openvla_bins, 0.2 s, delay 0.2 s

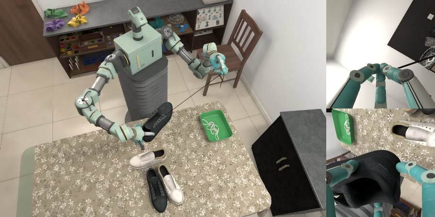R -111 158 1262, 38 14 92, -93 10 36, 82, tips 0 -53 146, 37 18 146, -48 22 147. L 309 -192 1077, 12 67 -73, -81 49 32, 0, tips 0 5 148, 4 -4 148, -6 -3 148. Base. Camera 1564, -1 -52 -85

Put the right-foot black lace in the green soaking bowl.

125 129 129 128 129 130 120 128 128 128 128 128 128 128 128 128 132 125 126 128 128 127 76 128 128 128 128 128 128 128 128 128 128 128 128
